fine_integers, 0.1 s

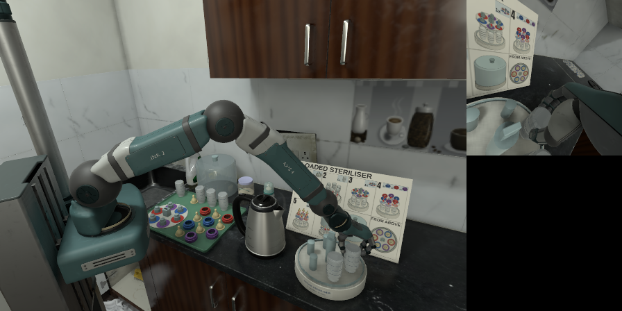R 727 -180 136, 6 12 -99, 89 -46 0, 39, tips 15 19 125, 24 72 125, 7 73 125. Base. Camera 164 -662 752, 33 86 -38, 92 -38 -7
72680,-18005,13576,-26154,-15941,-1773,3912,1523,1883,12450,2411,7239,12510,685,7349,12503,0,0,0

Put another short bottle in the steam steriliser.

72656,-17995,13147,-26144,-15946,-1787,2426,1608,2968,12266,2290,6781,12458,664,6723,12335,-1,0,-3
